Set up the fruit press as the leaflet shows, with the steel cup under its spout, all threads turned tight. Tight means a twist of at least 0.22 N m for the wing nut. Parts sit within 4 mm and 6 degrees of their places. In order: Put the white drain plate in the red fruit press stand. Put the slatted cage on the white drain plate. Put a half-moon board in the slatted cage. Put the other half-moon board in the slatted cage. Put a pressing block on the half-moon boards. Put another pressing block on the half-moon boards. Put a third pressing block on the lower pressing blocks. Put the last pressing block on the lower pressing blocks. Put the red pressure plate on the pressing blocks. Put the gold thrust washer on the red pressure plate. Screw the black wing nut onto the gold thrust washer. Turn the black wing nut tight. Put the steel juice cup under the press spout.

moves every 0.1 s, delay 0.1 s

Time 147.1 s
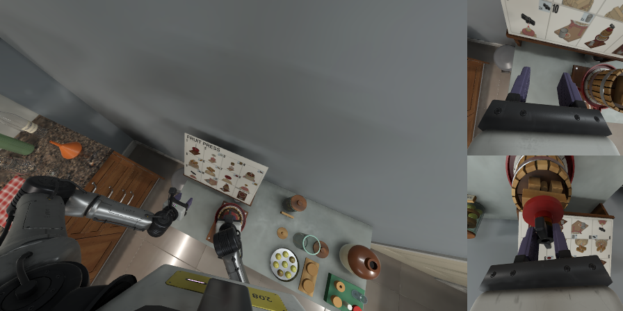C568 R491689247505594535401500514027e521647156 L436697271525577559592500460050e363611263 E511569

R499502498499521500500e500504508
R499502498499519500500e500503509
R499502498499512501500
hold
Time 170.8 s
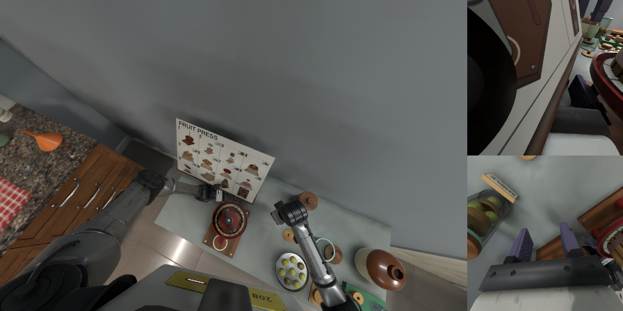C570 R552690251500600500414500449050e583651176 L507710278600500502502506400093e422638272 E511569

L502500500
hold
L500500500500500500460
L500500500500500500460
L500500500500500500460
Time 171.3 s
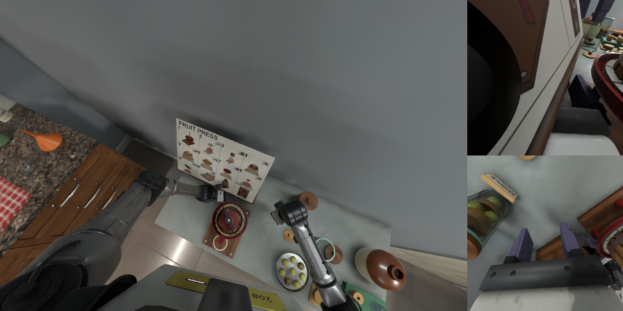C570 R552690251500600500414500449050e583651176 L508710278600500502502506400093e423638271 E511569

hold
hold
L500500500500500500460
L500500501500500500460
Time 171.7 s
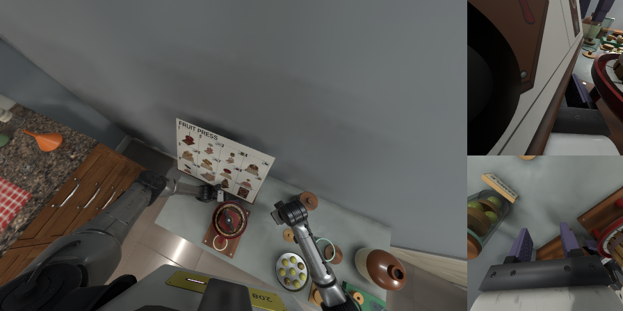C570 R552690251500600500414500449050e583651176 L507710278600500502502506400067e423638271 E511569

L500500501500500500460
L500500500500500500460
L500500500500500500490
L500500500500500500490
L500500500500500500490
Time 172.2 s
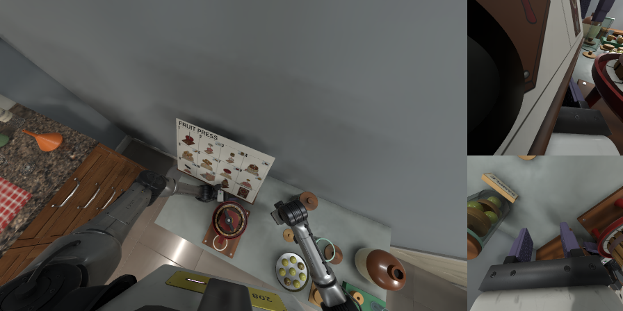C570 R552690251500600500414500449050e583651176 L507710278600500502502506400056e423638271 E511569

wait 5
L495499501
L490499503498499501500
L486499504
L486499504497499500500
L485500504497498500500
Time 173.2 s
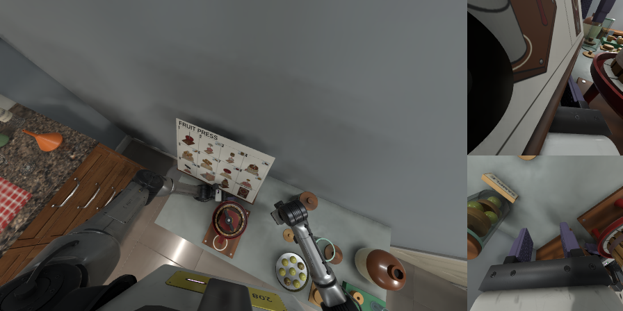C570 R552690251500600500414500449050e583651176 L503710279600501503503504400056e419637272 E511569

L483500504497498500500
L480500503498498500500
L478500503498498500500
L477500502498497500500
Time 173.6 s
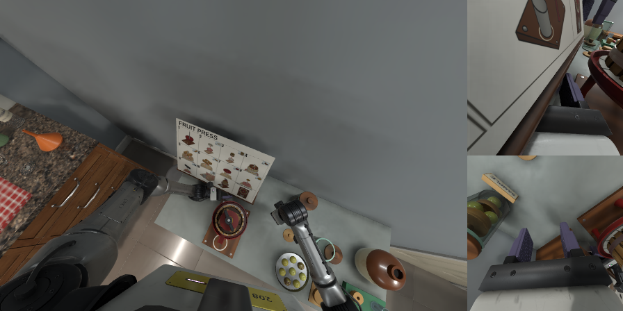C569 R552694253500600500414500449050e583654177 L496713282600501506506500400056e414639274 E511569

L475500500499497500500
L472500497499497501500
L470500495500497501500
L468500491500497501500
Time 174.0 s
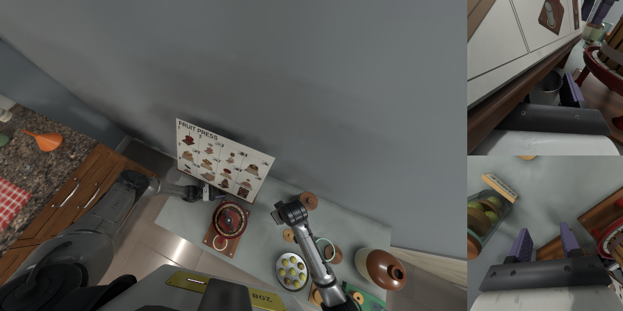C570 R552690251500600500414500449050e583651176 L483710280599502511511499401056e405634270 E511569

L467498487501497501500
L470491485
L474484484501498500500
L482481477
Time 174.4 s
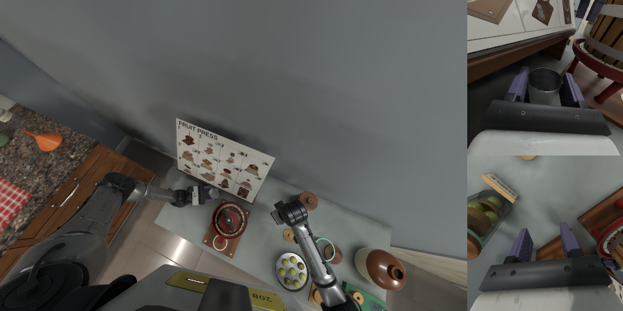C569 R552694253500600500414500449050e583654177 L472711277599503514514500401056e394633270 E511569

L488484465500499500500
L491491452
L491496445500499500500e486504480
L491499443500498499500
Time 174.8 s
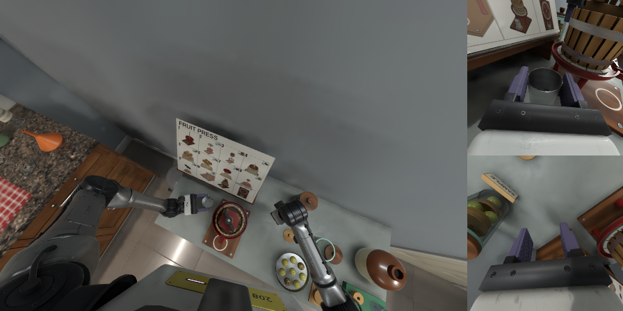C569 R552690251500600500414500449050e583651176 L467702259599503516516500401056e385628261 E511569

L492500444500498499500
L493501443500497499500
L494500443500496499500
L495500443500495499500
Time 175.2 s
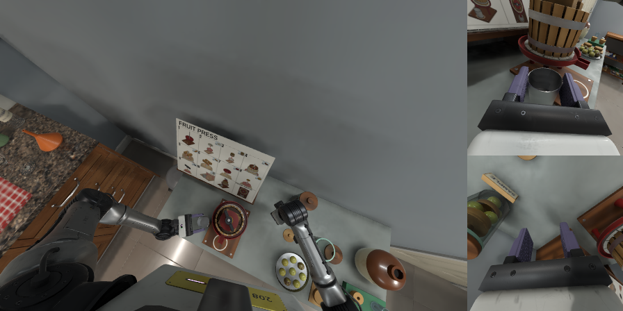C570 R552690251500600500414500449050e583651176 L464702236598502520520500402056e382632249 E511569

L496500444500495500500
L497501444500494499500e504515465
L500501449500493499500e508516465
L510502474500491499500e511514475
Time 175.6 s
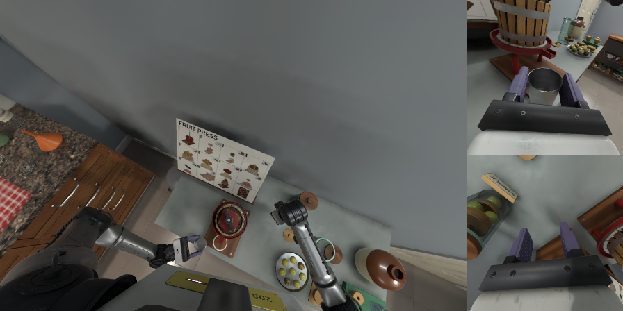C570 R552690251500600500414500449050e583651176 L462702212596501528528500404056e383638234 E511569

L520504502500491499500
L524507516
L523508513
L517507507
